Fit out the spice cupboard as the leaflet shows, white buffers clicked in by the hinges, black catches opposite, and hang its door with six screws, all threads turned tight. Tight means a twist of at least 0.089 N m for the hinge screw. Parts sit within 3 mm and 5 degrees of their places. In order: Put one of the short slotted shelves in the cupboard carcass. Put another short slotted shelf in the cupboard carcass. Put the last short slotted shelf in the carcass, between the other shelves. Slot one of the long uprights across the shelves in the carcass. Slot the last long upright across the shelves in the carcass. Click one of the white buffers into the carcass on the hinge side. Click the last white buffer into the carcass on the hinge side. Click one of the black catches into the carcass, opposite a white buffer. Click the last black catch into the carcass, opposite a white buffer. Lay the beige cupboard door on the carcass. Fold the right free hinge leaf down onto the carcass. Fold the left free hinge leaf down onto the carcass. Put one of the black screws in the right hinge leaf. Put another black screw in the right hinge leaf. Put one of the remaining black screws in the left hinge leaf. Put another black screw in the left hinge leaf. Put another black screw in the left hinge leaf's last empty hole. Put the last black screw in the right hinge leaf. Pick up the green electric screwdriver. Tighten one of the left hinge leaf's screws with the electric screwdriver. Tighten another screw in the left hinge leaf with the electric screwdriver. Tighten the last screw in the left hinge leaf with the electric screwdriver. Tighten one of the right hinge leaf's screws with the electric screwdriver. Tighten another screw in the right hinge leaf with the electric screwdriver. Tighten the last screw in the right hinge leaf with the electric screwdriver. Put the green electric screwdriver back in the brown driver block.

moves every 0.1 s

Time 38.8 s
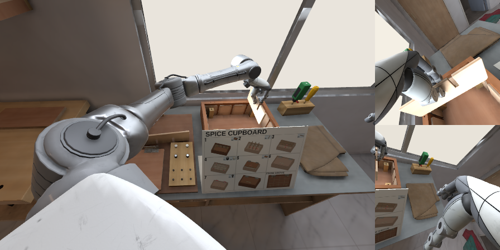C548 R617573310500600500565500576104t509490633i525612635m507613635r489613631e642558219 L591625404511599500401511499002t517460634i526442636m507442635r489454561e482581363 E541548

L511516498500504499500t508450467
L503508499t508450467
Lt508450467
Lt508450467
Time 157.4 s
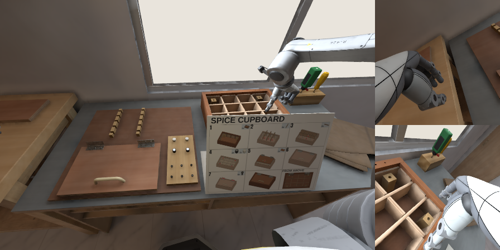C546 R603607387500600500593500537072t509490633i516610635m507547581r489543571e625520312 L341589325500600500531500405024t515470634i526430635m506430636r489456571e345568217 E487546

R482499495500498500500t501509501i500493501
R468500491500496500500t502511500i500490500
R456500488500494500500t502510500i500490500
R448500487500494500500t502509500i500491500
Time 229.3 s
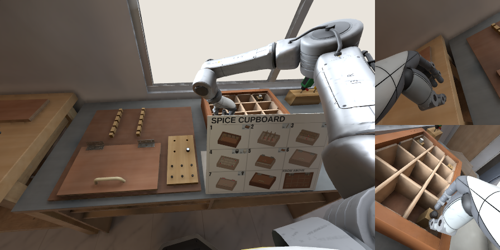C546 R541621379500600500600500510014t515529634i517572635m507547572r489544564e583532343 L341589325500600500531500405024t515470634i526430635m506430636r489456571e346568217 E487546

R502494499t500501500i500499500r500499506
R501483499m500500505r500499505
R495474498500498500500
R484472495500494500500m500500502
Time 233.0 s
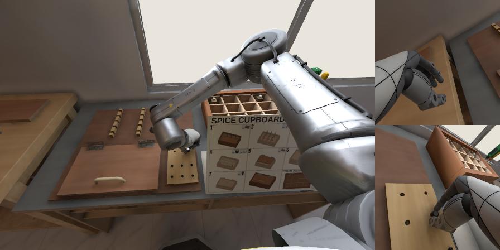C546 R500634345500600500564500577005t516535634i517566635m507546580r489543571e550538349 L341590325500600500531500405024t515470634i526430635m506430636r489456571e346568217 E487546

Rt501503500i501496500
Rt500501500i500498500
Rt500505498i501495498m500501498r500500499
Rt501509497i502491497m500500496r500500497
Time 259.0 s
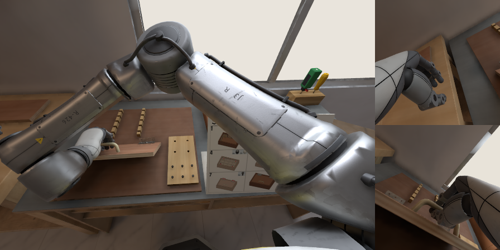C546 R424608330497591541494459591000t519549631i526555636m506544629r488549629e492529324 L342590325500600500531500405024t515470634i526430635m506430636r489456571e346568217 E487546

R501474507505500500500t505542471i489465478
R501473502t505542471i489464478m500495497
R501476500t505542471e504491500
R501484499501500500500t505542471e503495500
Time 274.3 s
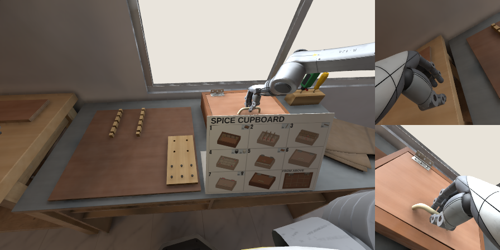C546 R573611387500600500489500599007t517539634i525562635m506562636r489562632e628518306 L341590325500600500531500405024t515470634i526430635m506430636r489456571e345568217 E487546

hold
R500499501
hold
hold
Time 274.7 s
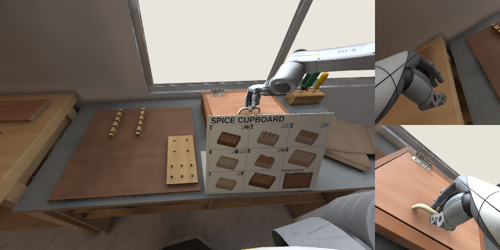C546 R573611388500600500489500599008t516538635i525562635m506562635r489562632e628518307 L341590325500600500531500405024t515470634i526430635m506430636r489456571e345568217 E487546

Rt501513496i499495498
Rt501506498i500498499m500498499r500499500
Rt500500499i501500500m500499500r500500501
Rt500499500i500501500m500501500r500501500
hold
R501499499t500500501i499501500m500502500r500502499
Rt500499500i500502500m500502500
Rt499496499i500505500m500506500r500505500
Rt499494499i500507500m500507500r500508500
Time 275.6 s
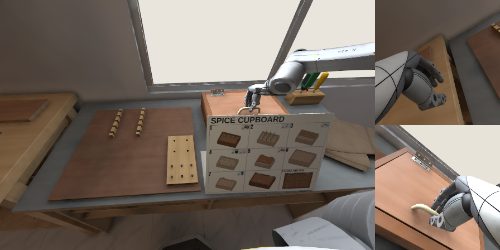C546 R573610388500600500489500599014t516535635i525564635m506565635r489564631e628518307 L341590325500600500531500405024t515470634i526430635m506430636r489456571e345568217 E487546

Rt499496500
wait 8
R501500499
hold
hold
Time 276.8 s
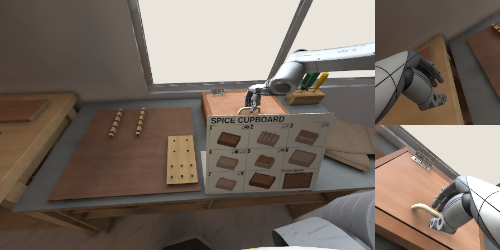C546 R573611388500600500489500599024t515530635i525570635m507571636r489571631e628518307 L341590325500600500531500405024t515470634i526430635m506430636r489456571e345568217 E487546

hold
R500490499
R500480499
R500474499
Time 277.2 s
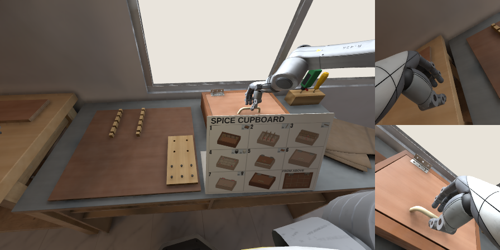C546 R573606388500600500490500599024t515530635i525570635m507571636r489571631e629517305 L341590325500600500531500405024t515470634i526430635m506430636r489456571e345568217 E487546

R501474499
R500472499
R500467499e501491492
R500460499
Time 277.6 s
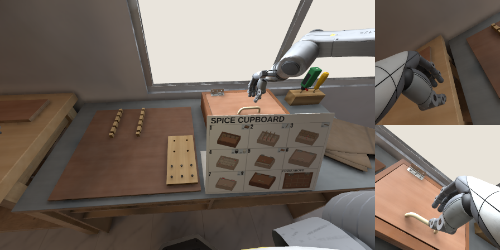C546 R573593388499600500490500599024t515530635i525570635m507571636r489571631e630514301 L341589325500600500531500405024t515470634i526430635m506430636r489456571e345568217 E487546

R500453499
R501449499
R501449499
R501451499
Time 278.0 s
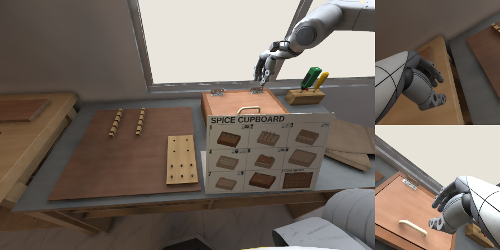C546 R573573388499600500489500599024t515530635i525570635m507571636r489571631e632511297 L341589325500600500531500405024t515470634i526430635m506430636r489456571e345568217 E487546

R500455499
R500464499
R500475499e496491500
R501487499e497494501
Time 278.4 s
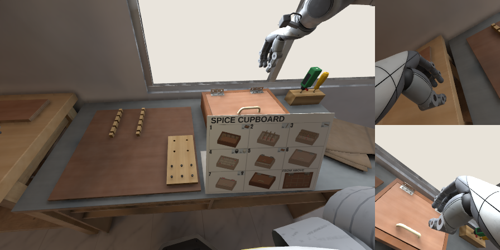C546 R573560388499600500489500599024t515530635i525570635m507571636r489571631e632509295 L341589326500600500531500405024t515470634i526430635m506430636r489456571e345568217 E487546

hold
hold
hold
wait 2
R500499499
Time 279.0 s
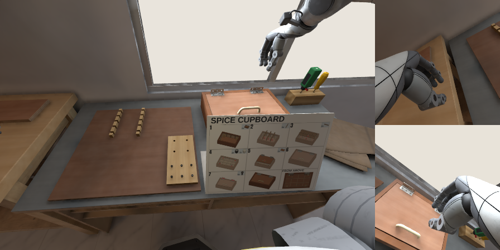C546 R573559388499600500490500599024t515530635i525570635m506571636r489571631e631508295 L341589325500600500531500405024t515470634i526430635m506430636r489456571e345568217 E487546

R496499498500500502500
R490499497499502506500
R483499496498504511500
R475498495497506515500
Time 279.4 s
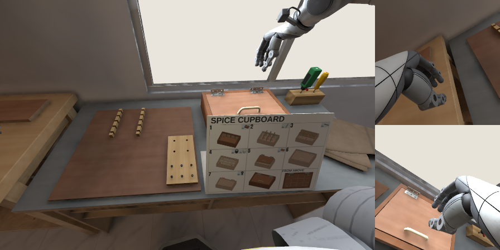C546 R567559387489599498493501600024t515530635i525570635m506571636r489571631e631508295 L341589325500600500531500405024t515470634i526430635m506430636r489456571e345568217 E487546

R468497493495508520500
R462495491493511524500e497498504
R458492490491513528500e496497504
R454487489488516532500e496498505
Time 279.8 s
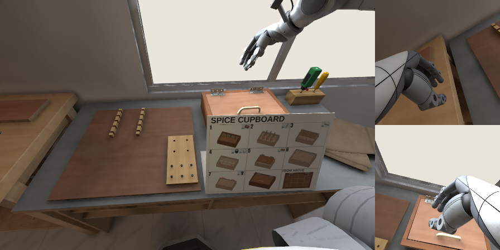C546 R549556383455589492507512599024t515530635i525570635m506571636r489571631e630508297 L341589325500600500531500405024t515470634i526430635m506430636r489456571e345567217 E487546

R452483489485518536500e497500506
R452480490481521539500e496500507
R455476493476523541500e496501508
R458473496471526543500e495501508
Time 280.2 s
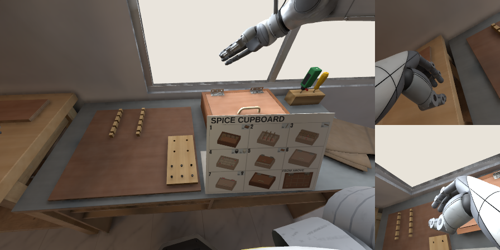C546 R528546380413549493520549585024t515530635i525570635m506571636r489571631e629508299 L341590325500600500531500405024t515470634i526430635m506430636r489456571e345568217 E487546

R464472501467528544500e495501509
R470473505463530544500e495502509
R478476511458532545500e495502509
R486481516454534545500e495502509
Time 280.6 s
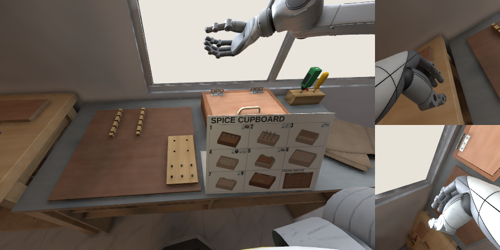C546 R516533385403492525502593537024t515530635i525570635m506571636r489571631e627508302 L341589325500600500531500405024t515470634i526430635m506430636r489456571e345568217 E487546

R494485522451535546500e494502510
R502487529449537548500e494502510
R511486536449540550500
R520484539453541550500
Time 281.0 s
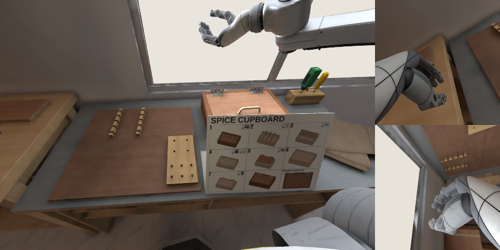C546 R519527401447478582442580484024t515530635i525570635m506571636r489571631e624508306 L341590325500600500531500405024t515470634i526430635m506430636r489456571e345568217 E487546

R528485538457541549500
R533494533459541546500e495502508
R533505525460540543500e495502508
R532518515460539540500e494501508
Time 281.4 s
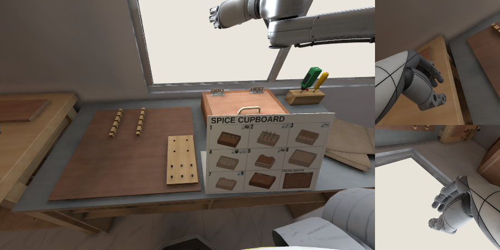C546 R534529414505520598402520501024t515530635i525570635m506571636r489571631e622507308 L341589325500600500531500405024t515470634i526430635m506430636r489456571e345568217 E487546

R528526505461538537500e494500507
R525531495461537535500e495500506
R522534486462538533500e495500506
R521532480464539530500e496499504
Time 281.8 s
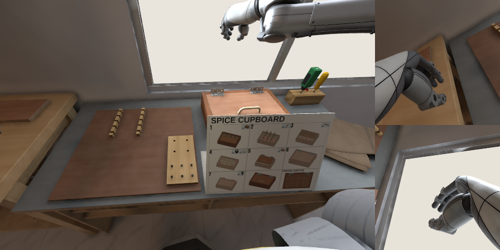C546 R545545410525575561415487551024t515530635i525570635m506571636r489571631e621507310 L341589325500600500531500405024t515470634i526430635m506430636r489456571e345568217 E487546

R518528476467538527500e497499503
R515522474472536523500e498500502
R513517475476533519500
R511513477479529515500
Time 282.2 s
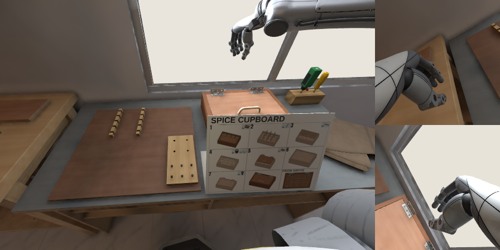C546 R550555399516598515454494589024t515530635i525570635m506571636r489571631e621507310 L341589325500600500531500405024t515470634i526430635m506430636r489456571e345568217 E487546

R508510479482525512500
R506507481485521509500
R505505484488518507500
R504504487491513505500
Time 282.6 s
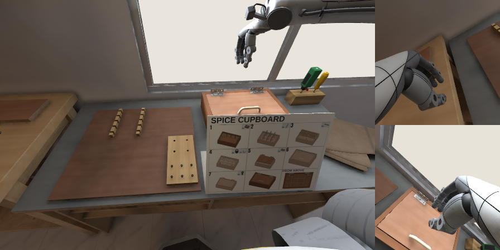C546 R552558391504600492482509598024t515530635i525570635m506571636r489571631e621507309 L341589325500600500531500405024t515470634i526430635m506430636r489456571e345568217 E487546

R503503491494509503500
R502501495497505501500
hold
hold
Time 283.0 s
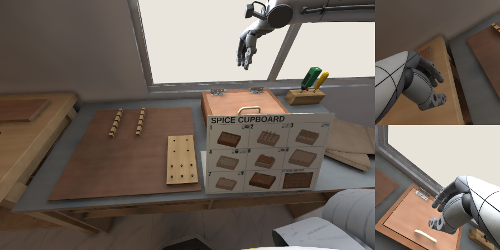C546 R552559389502599488488513598024t515530635i525570635m506571636r489571631e621506309 L341589325500600500531500405024t515470634i526430635m506430636r489456571e345568217 E487546

hold
B498496502
B493487506
R502499498 B487475512
B481464517
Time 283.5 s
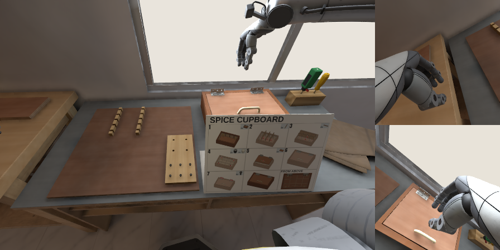C546 R553559388503599488488513598024t515530635i525570635m506571636r489571631e623506308 L342590325500600500531500405024t515470634i526430635m506430636r489456571e347567216 E487546

R506499497500500501500 B477454522
B473447525
B471442527
B471441528
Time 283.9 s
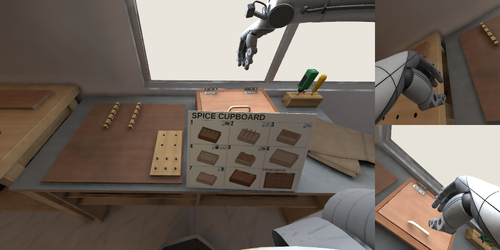C546 R552559389502599487488513598024t515530635i525570635m506571636r489571631e622506309 L341589325500600500531500405024t515470634i526430635m506430636r489456571e346567217 E487546

B472443527
B473447525
B476453522
B481462518
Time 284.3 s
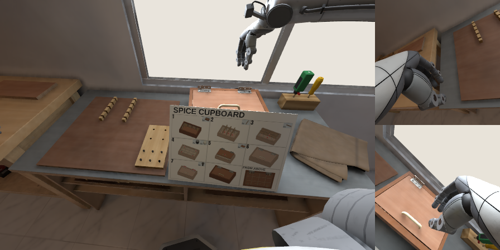C546 R552559389502599487488513598024t515530635i525570635m506571636r489571631e620506309 L341589326499600500531500405024t515470634i526430635m506430636r489456571e345568217 E487546

B486473513
B492485507
hold
hold
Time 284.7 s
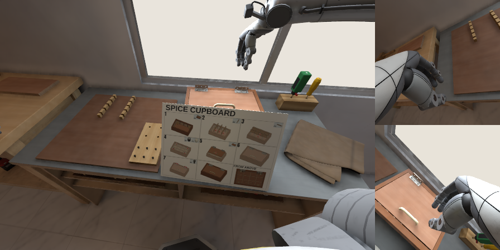C546 R551559389501599487488513598024t515530635i525570635m506571636r489571631e620506310 L340589326499600500531500405024t515470634i526430635m506430636r489456571e344568217 E487546

hold
hold
hold
hold
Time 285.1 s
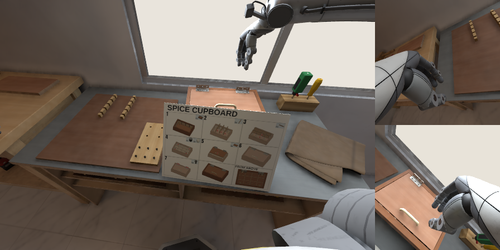C546 R552559389502599487488513598024t515530635i525570635m506571636r489571631e621506309 L341589325500600500531500405024t515470634i526430635m506430636r489456571e345568217 E487546

hold
R500500500
hold
hold
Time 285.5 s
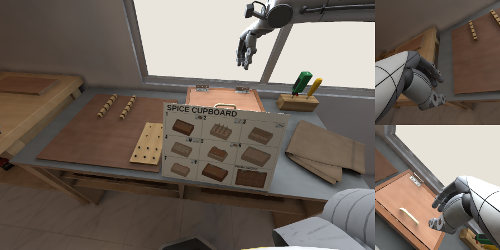C546 R552559389502599487488513598024t515530635i525570635m506571636r489571631e621506309 L341589325500600500531500405024t515470634i526430635m506430636r489456571e345568217 E487546

E498500
E483495
E458488
E437481
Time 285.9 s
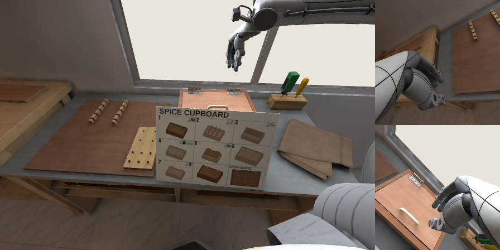C545 R538560392503599488479513597024t515530635i525570635m506571636r489571631e614507319 L333590311500600500539500408024t515470634i526430635m506430636r489456571e347568203 E482545

E433480
E451486
hold
hold
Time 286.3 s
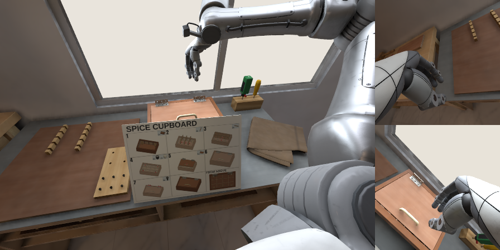C541 R505561396505599488460513591024t515530635i525570635m506571636r489571631e594508340 L320591275500600500557500418024t515470634i526430635m506430636r489456571e356569173 E470541

hold
hold
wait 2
R507508505i500501501m500501500 L507498509501503500500
R514518512t499496500i500505501m500504500r500504500 L513496520502507499500
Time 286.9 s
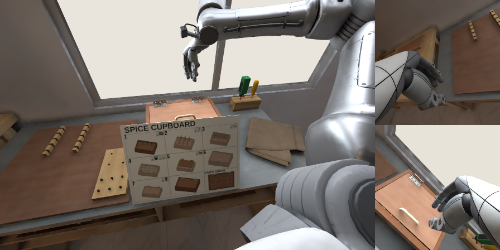C541 R504562397505599489459513591024t515530635i525570635m506571636r489571631e593509340 L321591275500600500556500417024t515470634i526430635m506430636r489456571e356570173 E470541

R522528521t499493499i500508500m500508499r500508500 L520494533503510498500
R527534526t498490500i500510500m500510500r500510500 L525494541504513498500
R529537527t498489500i500511500m500511500r500511500 L527494545504514497500
R529538527t498489500i500511500m500511500r500511500 L527493545505515497500
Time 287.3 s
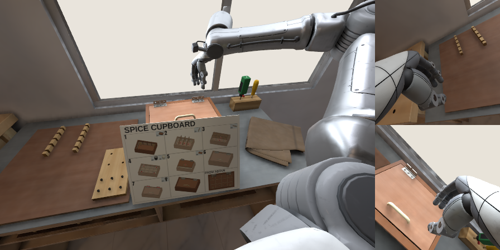C541 R514575407505599488459513590045t514521635i525581636m507581635r489582631e597514340 L330589291503600504542502409024t515470634i526430635m506430636r489456571e353572184 E470541

R529538527t498489500i500511500m500511500r500511500 L527493544505515497500
R529538527t499491500i500509500m500509500r500509500e501512504 L527494544505514497500
R528536525t499494499m500505500e499511505 L527494545505514497500
R526534523e498512506 L527494545505515497500
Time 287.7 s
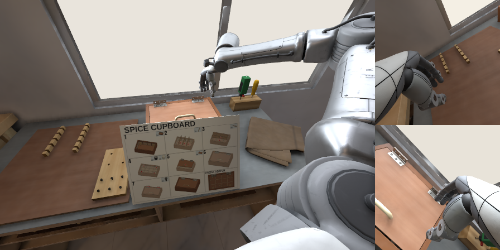C541 R525591418505599488459513590068t512509634i525593636m507593635r489594632e598520342 L341587310509599509522507403024t515470634i526430635m506430636r489456571e351576201 E470541

R521531519e497511506 L527493545505515497500
R515528514 L527493545505514497500
R509524507 L526494544505514498500
R504521503 L526494544505514498500
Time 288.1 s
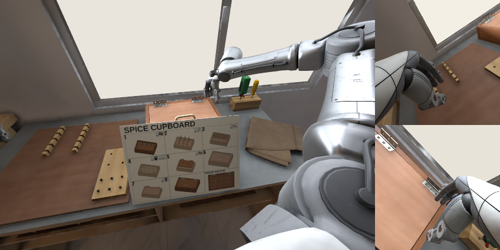C541 R532604424505599488459513590070t512508634i525594636m507594635r489594631e597524343 L352585329515598512502512401024t515470634i526430635m506430636r489456571e352578220 E470541

R501512500 L526494544505514497500
L526494544505514497500
L525494543505514497500
L524494540505513498500
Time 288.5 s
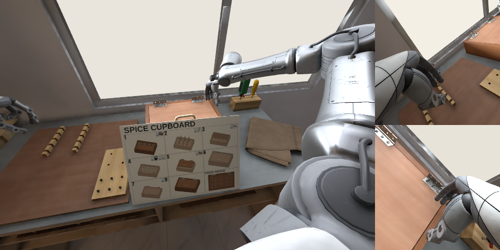C541 R532607425505599488459513591070t512508634i525594636m507594635r489594631e597525344 L363582348522597514482518403024t515470634i526430635m506430636r489456571e357577239 E470541

L519495531504510498500
L513496521503507499500
L506497510
hold
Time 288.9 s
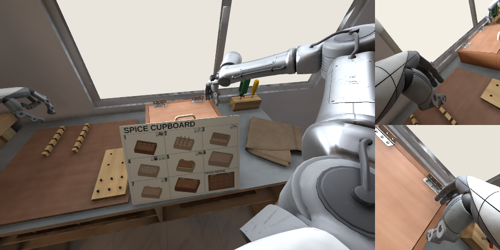C541 R532607425505599488459513591070t512508634i525594636m507594635r489594631e597525344 L369581358525596515471522407024t515470634i526430635m506430636r489456571e361575249 E470541

hold
hold
hold
hold
L499499498
